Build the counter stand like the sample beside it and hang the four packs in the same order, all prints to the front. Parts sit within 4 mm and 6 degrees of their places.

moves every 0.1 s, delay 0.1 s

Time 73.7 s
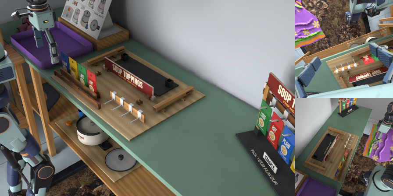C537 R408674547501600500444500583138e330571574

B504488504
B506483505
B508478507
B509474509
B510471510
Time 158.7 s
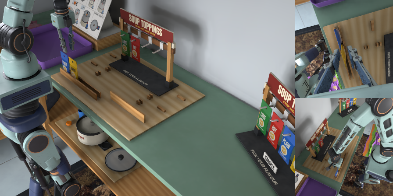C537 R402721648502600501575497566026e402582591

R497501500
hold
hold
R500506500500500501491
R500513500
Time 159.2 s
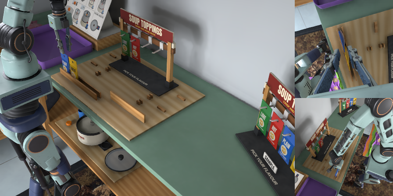C537 R399722648501600501575498566026e402583592

R500519500
R500521500
R500518500
R500513500500500500483
hold
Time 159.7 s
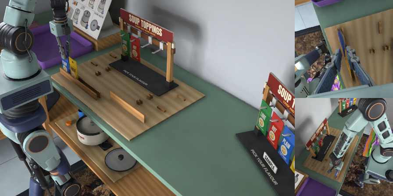C537 R399731648501600501575499566017e404587599

R500501500
R500500500
R500498500
R500489500
R501479501
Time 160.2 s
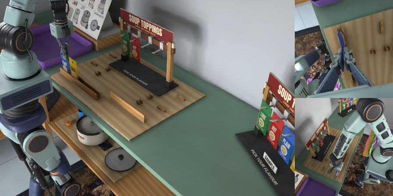C537 R399732648501600501575499566001e404588600

R503472502
R509472505
R521485513e511501493
R534499521e521512506
R546508524500500500500e526517512
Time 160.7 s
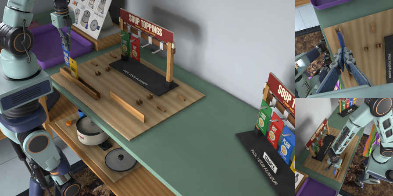C537 R404720651501600502575498566001e404584592

R553509522501499499500e527518511
R556504510e526513501
R558499497501500498500e523507490
R557494483
R554491475501500499500
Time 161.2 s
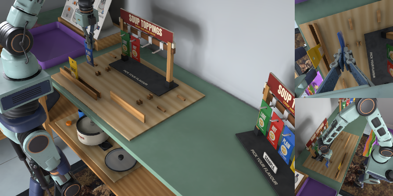C537 R432723658501600501574498567001e419592594

R551488473
R551488472
R552489471e516501476
R552490472500500499500e516503478
R552489472e515504480
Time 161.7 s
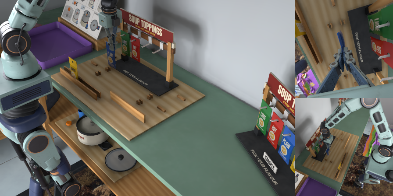C537 R462717643502600502574497567001e427591581

R551489472e515506482
R549491476e516508485
R544492484500500499500
R533495496
R521498505
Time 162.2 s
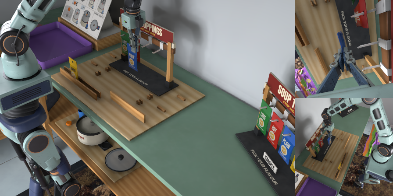C537 R486712630502600503574497567001e436595572

R509500506
R502500503
hold
hold
R502501503
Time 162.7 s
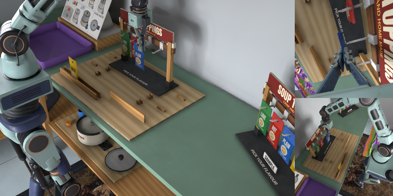C537 R494711631503600502574496567001e439598573

R505501505
R506501505
R506500505501500500500
R505501505
R505502505
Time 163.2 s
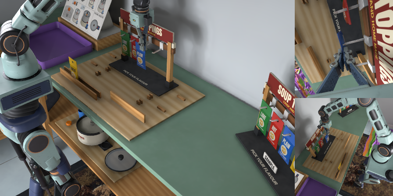C537 R497711633503600503574496567001e440600575

R506503505501500499500
R506503505
R507502506502500498500
R509500508502500498500
R509500508501500498500
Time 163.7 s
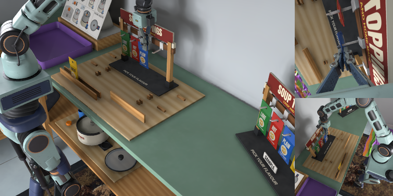C537 R500712635504600504574494567001e442602576

R507501506501500498500
R504501503
hold
hold
hold
